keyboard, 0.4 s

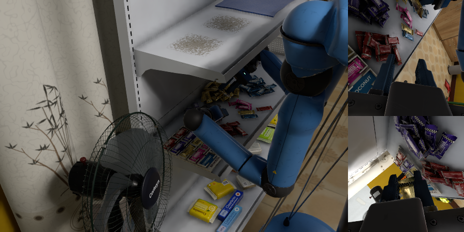R 173 832 1366, -71 57 -41, 63 78 -3, 27. L 134 814 1154, 46 48 75, 78 -62 -8, 37. Base. Camera 1669, -3 57 82, 100 5 0

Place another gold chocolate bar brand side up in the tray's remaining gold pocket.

R> a11 r17 s65 k2 q12 j17 x10 L> d3 r9 w4 k1 q3 l23
